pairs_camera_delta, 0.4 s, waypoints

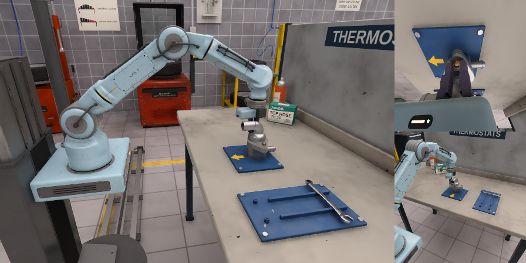R 223 -11 900, 0 92 39, 93 -14 33, 12. Base. Camera 440, 0 -92 -39

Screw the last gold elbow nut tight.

position x=+0 y=+2 z=-3 rotation rx=+0.0 ry=+32.5 rz=+13.8 grip=-12
